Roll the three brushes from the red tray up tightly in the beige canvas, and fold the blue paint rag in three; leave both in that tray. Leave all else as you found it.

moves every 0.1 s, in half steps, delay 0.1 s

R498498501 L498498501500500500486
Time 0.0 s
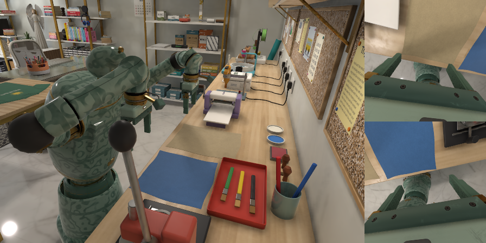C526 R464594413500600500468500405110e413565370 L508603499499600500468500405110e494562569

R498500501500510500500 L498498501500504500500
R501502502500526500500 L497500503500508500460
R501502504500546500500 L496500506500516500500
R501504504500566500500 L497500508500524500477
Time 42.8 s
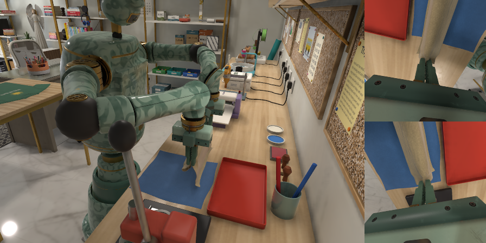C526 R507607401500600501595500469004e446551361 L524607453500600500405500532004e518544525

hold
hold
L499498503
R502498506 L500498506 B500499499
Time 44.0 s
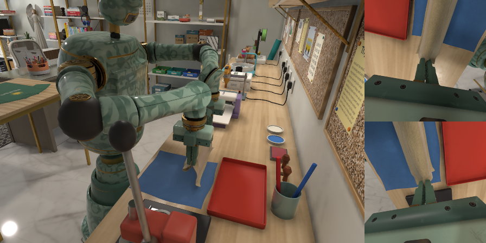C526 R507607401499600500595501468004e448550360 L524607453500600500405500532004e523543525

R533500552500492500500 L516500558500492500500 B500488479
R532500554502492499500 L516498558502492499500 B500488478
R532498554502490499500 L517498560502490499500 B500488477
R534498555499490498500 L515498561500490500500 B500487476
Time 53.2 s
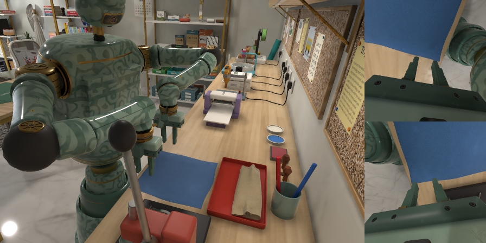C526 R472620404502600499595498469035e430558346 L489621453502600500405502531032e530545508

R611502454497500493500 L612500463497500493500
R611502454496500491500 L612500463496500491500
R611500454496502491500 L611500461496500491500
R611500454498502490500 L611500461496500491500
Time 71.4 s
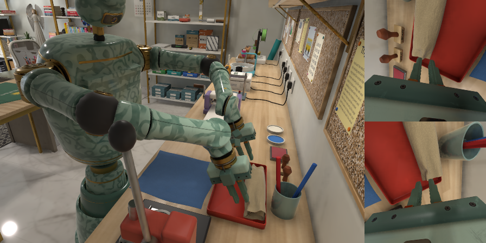C526 R543621378542590485585456471018e455550365 L560623428541590485415544529017e530554506

L498498501
R498498501
hold
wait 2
L491508493503500507496
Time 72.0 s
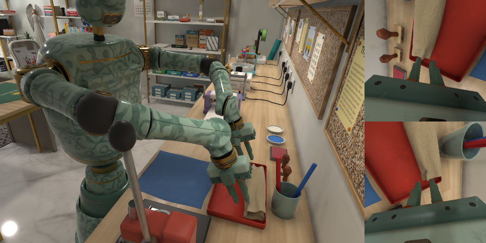C526 R543621378542590486585456471021e455549365 L560623428542590485415544529020e530554506

L479518485505500513489
L466530473508500520500
L462538468509500529500
L474540472508500525500
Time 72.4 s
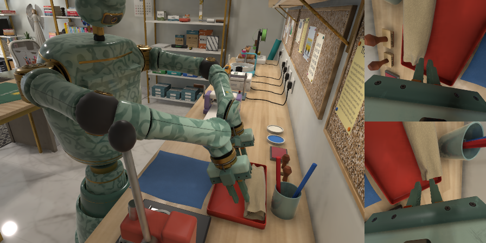C526 R543621378542590485585456471021e455549365 L555628424531595490411532531008e529556501

L491538482505500517500
L506522489504500509500
L517506493
L517500495
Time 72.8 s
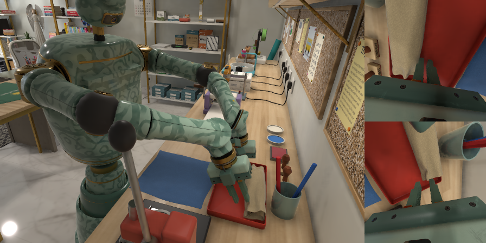C526 R543621378542590485585456471021e455549365 L554634420519598493407520532008e525562492

L513500495
hold
hold
hold
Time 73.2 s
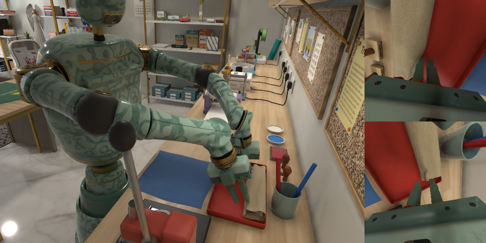C526 R543621378542590486585456471021e455549365 L556634419519598493407521532008e524562490

R489494504502500506503 L493486505500500500504
R474490510504500511506 L481474512500500500513
R450484522506500521500 L459456531501500502500
R428482530509500529503 L435446549502500506507
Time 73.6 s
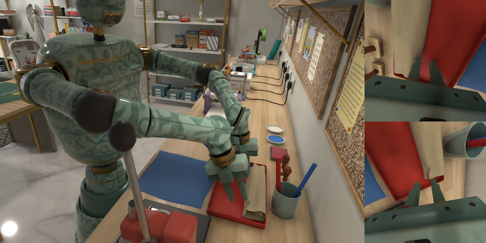C526 R540620379536592487587461470027e454548364 L553631421519598493407520532021e525561492

R410482539510500531500 L417442562502500510500e525446570
R396486543512500530500 L403450566504500511500
R386492544509500524500 L391468562504498511500
R378498545507500519500 L383486557504498511503
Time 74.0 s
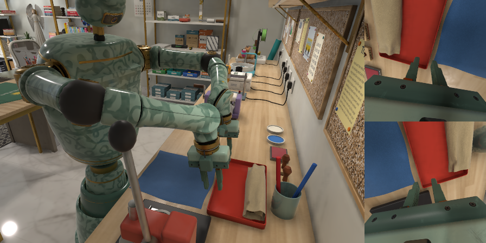C526 R520617387517598494593482468030e450542360 L536620433514599495406515532028e530550506

R374504547504498516500 L378498550504500511500
R374506547504498511503e459484471 L376504546504500509500
R374506545504498509500 L376508546504498509500
R372506546504500511500 L376508544504498509500
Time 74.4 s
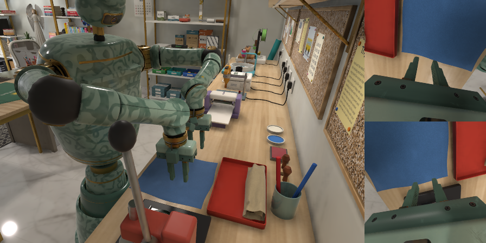C526 R494618396508600497595491469033e441538353 L510619444508600497405509532031e531546511

R374506545504500511500 L376506544504500509500
R377506544504498509500 L379506543504500509503
R399506537503498507500e480502488 L402506534504498509500
R428504526502500506500 L428504526
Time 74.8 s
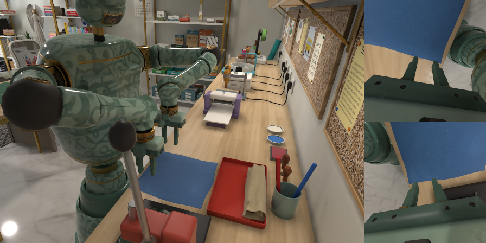C526 R469619405502600499595498469033e433538348 L485621453502600499405503531034e530545507

R463502515 L462502513501500504500
L487502505
hold
hold
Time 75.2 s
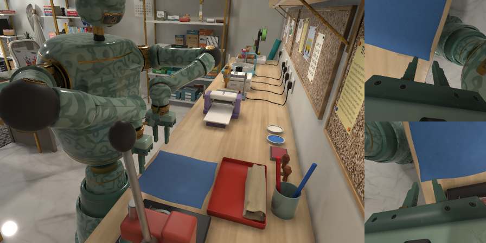C526 R462620407501600500595499469033e432539347 L479621455500600499405500530034e529544503

R498512501 L498512501
R496528501501500502503 L498526501
R496548501 L496544501
R496558500e503556497 L496556501
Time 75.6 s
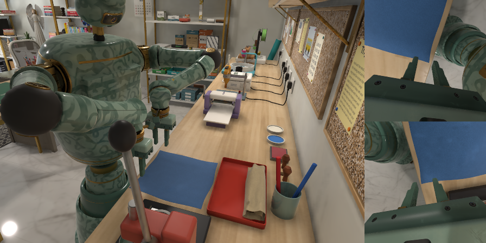C526 R462624407500600500595500469036e432541347 L478625455500600500405500531034e529547502

R496552500 L498552501
R496538500 L498536501500502500500
R498524501500498500500 L498522501
R501514502 L500514500500500500500
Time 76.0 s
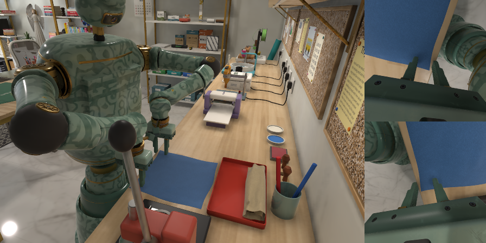C526 R461634407499600500595501469036e433550347 L478635455500600500405500531034e529555501

L500506500
R498506501
hold
hold
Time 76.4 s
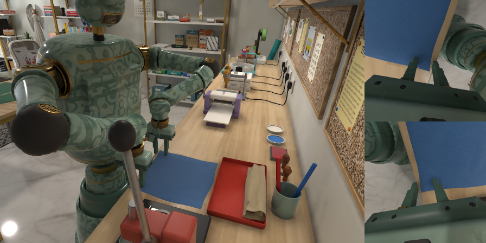C526 R461635407500600500595500470036e434551347 L478636455500600500405500531034e529556501

R500506500503500501496 L502506499501500502497
R504506499503500501487 L504506499501500502488
R506506498 L506506498
R507506497501500502490 L508506499501500502490
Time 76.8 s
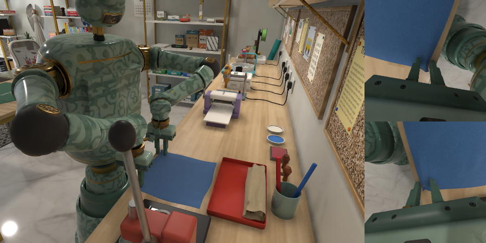C526 R462635407500600500595500470023e433551347 L478635455500600500405500531022e529556501

R511506496 L512506497
R511506496501500502494 L512506497500500500494
R511506496 L512506497500500500500
R511506496 L512506497
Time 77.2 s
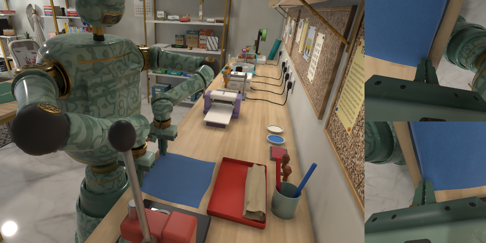C526 R463634407499600500595501470004e434551347 L480635454500600500405500531004e529556502

R509506496 L512504497
R507506497
L504504499500500500495
hold
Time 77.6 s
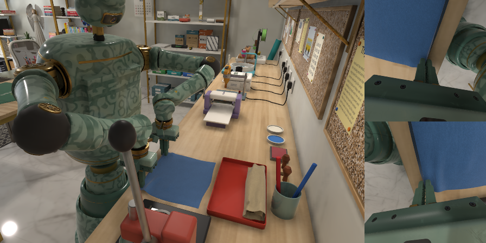C526 R465634406499600500595501470004e434551348 L482635454500600500405500531002e529556503

hold
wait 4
R509492496 L511490496
R519474493 L521474494
R531448490499500498495 L531448490
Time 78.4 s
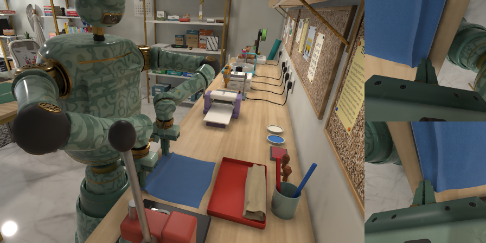C526 R466633406499600500595501470003e434550348 L483634453500600500405500531002e529555503

R541428488 L539428489e505450524
R553414481498502494500 L549414483498500494500e504440526
R563408475497502493500 L560408477496500491500e497432520
R571406472495500487500 L565404475497502486500e494432517
